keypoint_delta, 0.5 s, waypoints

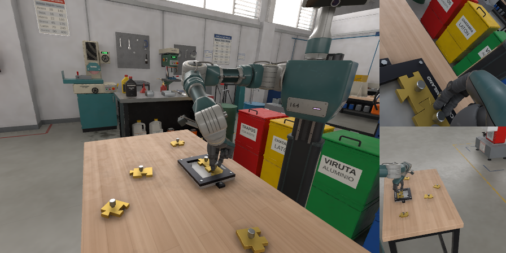R 104 325 587, 0 100 5, 52 -4 85, 19, tips 14 30 124, 24 64 125, 6 63 125, -10 42 58, -21 40 52. Base. Camera 362, 1 31 95, 100 -4 0

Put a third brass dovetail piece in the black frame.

R500487500497500497502499505t501497500i500503500m500504500r500498507l501499506 B500500500
